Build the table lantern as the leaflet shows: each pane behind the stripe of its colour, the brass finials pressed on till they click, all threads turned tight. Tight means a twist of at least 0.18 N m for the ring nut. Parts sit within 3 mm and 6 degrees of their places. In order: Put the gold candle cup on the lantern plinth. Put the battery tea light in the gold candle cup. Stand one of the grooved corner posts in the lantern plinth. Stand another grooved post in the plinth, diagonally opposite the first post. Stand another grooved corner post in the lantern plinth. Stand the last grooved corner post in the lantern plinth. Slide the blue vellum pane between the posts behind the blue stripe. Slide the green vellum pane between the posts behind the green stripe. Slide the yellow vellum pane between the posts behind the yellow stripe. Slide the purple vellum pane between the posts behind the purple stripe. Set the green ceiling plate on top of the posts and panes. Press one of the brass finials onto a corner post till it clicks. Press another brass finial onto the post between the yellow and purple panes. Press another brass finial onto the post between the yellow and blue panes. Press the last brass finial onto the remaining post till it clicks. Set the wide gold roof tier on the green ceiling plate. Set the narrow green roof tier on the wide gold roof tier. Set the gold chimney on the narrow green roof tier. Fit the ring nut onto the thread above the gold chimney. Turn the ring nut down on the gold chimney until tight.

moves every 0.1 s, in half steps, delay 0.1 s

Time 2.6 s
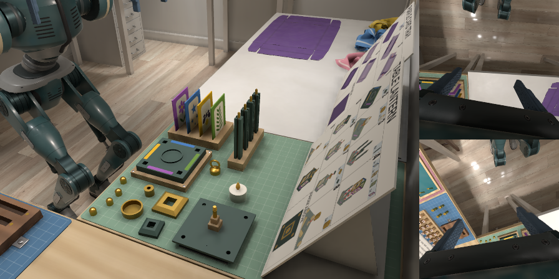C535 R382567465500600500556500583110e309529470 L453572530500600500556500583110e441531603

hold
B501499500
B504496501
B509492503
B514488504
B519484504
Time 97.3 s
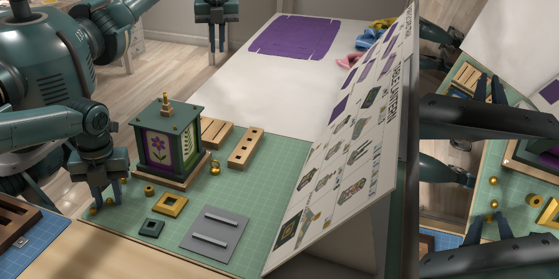C535 R440640394500600499600500509030e399561336 L501593488501600500600499501011e476555557

hold
R500500500
hold
hold
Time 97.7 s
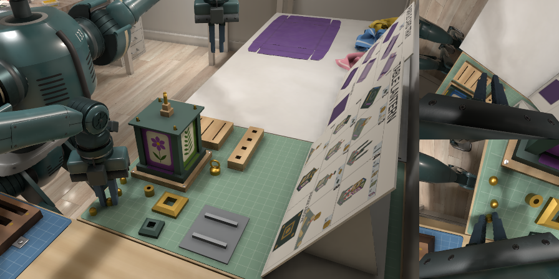C535 R440640394500600499600500509014e398561336 L501593488501600500600499501011e476555557

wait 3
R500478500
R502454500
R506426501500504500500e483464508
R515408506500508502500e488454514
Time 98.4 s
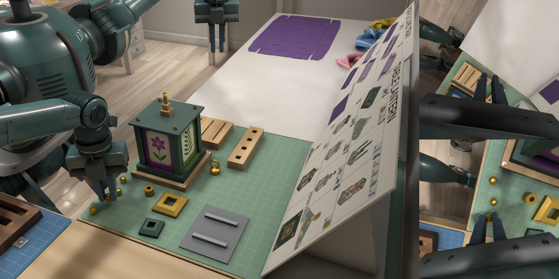C535 R440635394500600500600500508013e397559336 L501593488501600500600499501011e476555557

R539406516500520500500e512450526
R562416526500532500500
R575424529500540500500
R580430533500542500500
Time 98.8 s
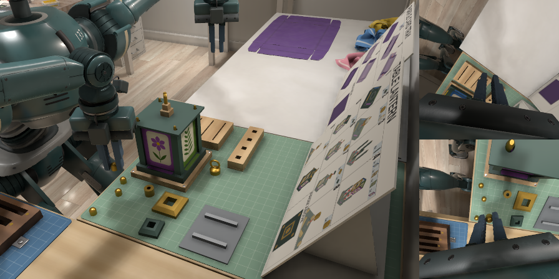C535 R446617396500600500600500497014e399549341 L501593488501600500600499501011e476555557

R584434534500544500500
R586438534500546500500
R584442534500544498500e551466567
R575452529499540498500
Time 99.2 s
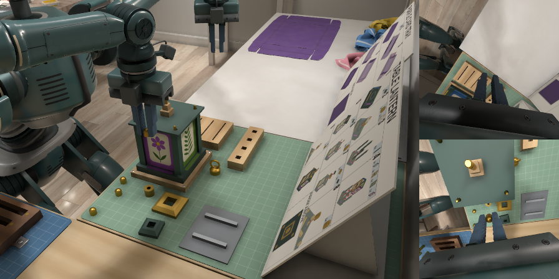C535 R466600405499600500592501461013e412541354 L501593488501600500600499501011e476555557

R549480518499526498500
R522508510500512500500
R506514501
hold
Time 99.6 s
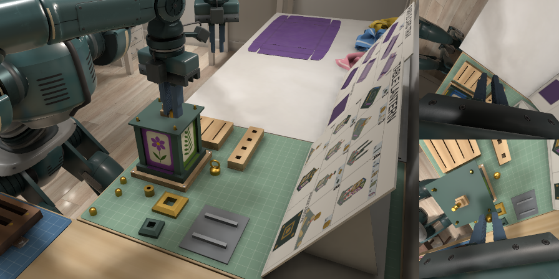C535 R477595409500600499582500443013e419538363 L501593488501600500600499501011e476555557

hold
hold
R500512500
R500524502
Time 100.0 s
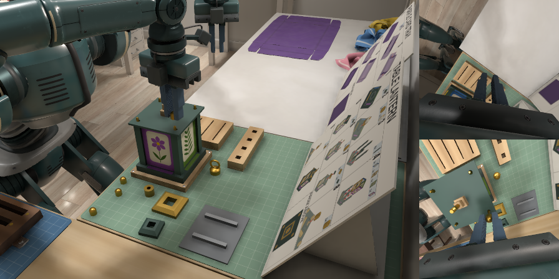C535 R478596409500600500582500442013e419538363 L501593488501600500600499501011e475555557

R500526502
R498522500
R498520500
R500522500
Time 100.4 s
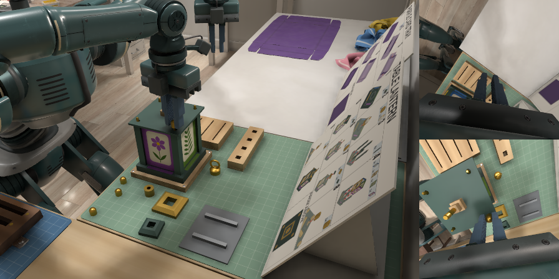C535 R477601410499600499582500442013e420540362 L501593488501600500600499501011e476555557

R500522500
R500526498
R500526498
hold
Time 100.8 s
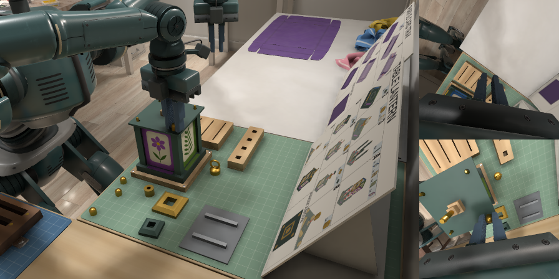C535 R478603410500600500582499442014e420541361 L501593488501600500600499501011e476555557

hold
hold
R498510500
R498502500500500502510
R500502500500500500509
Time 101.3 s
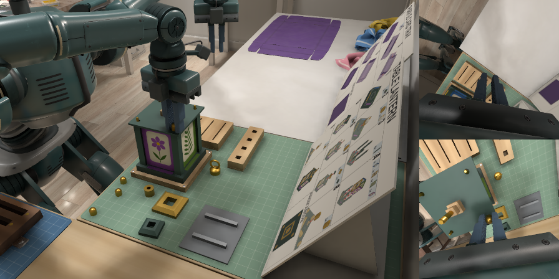C535 R477604410500600500582500442013e420541361 L501593488501600500600499501011e476555557

R500500500500500500500
hold
R500496500
R500476500
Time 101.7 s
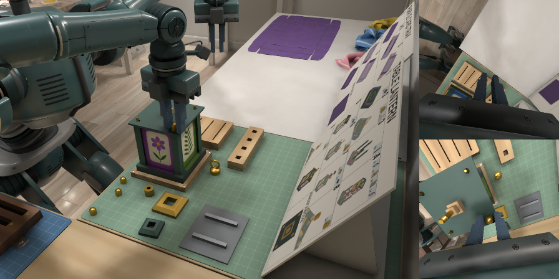C535 R477604410500600500582500442022e420541361 L501593488501600500600499501011e475555557

R497456497
R474458487500506500500e469476492
R449476475500512500506
R431514464500516500500
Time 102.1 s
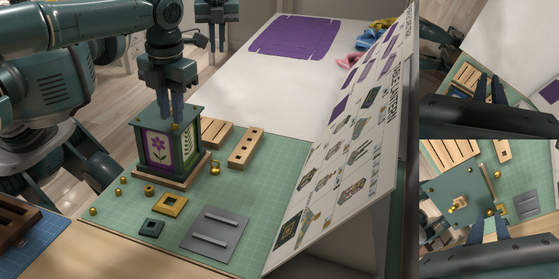C535 R476597409500600500581500442022e417538361 L501593488501600500600499501011e476555557

R420548459500518500500
R416566458500518500500
R417570461500518502500
R417570461500518502500e437526455
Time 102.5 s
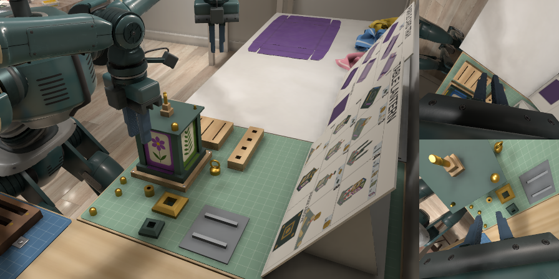C535 R458605400501600500572499431028e403540349 L501593488500600500600500501011e476555557

R418570459500518500500e433530456
R420570459500518500500e432538458
R427570463500516502500
R448560477500512502500e461548467
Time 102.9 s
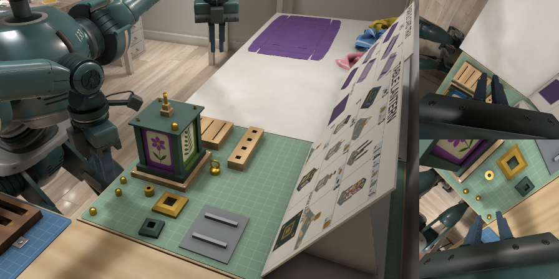C535 R440620391501600500562499422028e389547339 L501593488501600500600499501011e476555557

R472546489500506500500e483544477
R489526495500502500500e495526488
hold
hold
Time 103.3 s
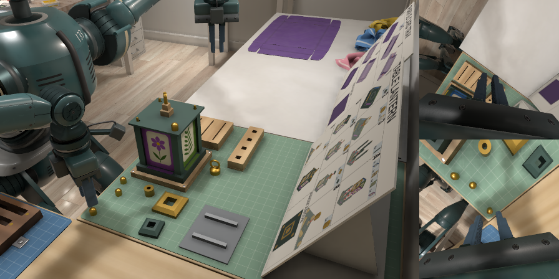C535 R433630387500600500557500418028e383556334 L501593488501600500600499501011e476555557

hold
hold
R500522498
R500542498e514526493
R500544498e513538489
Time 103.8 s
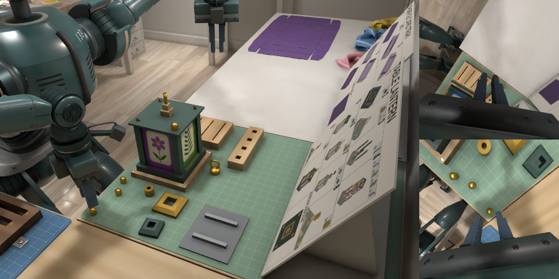C535 R433632387500600500557499418028e384556334 L501593488501600500600499501011e476555557

R500534498
R500520500
hold
hold
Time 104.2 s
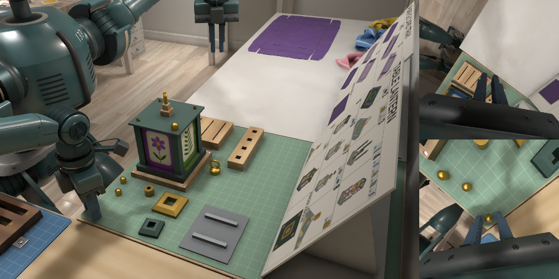C535 R433640386500600500557500418028e386562332 L501593488501600500600499501011e476555557

R500500500500500500478
hold
hold
hold
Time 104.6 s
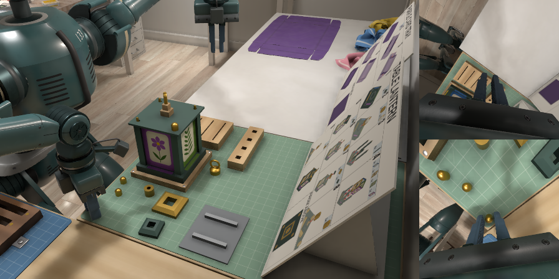C535 R433640387500600500557500418017e386562332 L501593488501600500600499501011e476555557

hold
hold
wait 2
R500472500
R501442502
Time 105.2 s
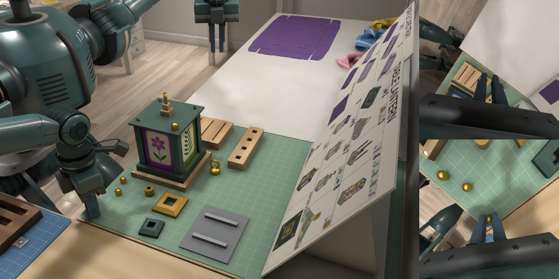C535 R433639387500600500557500418013e386562332 L501593488501600500600499501011e475555557

R512416517
R528402536e526442527
R544404554e551430542
R553410569
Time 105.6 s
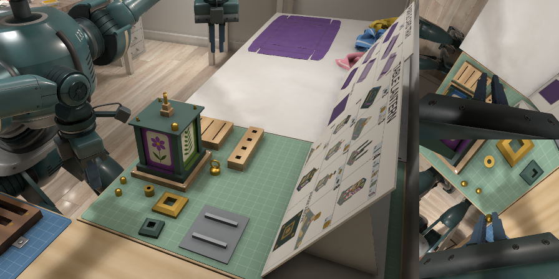C535 R437620392500600499557499418013e387554335 L501593488501600500600499501011e476555557

R559416577
R561420579
R560424581
R555432576e557456570
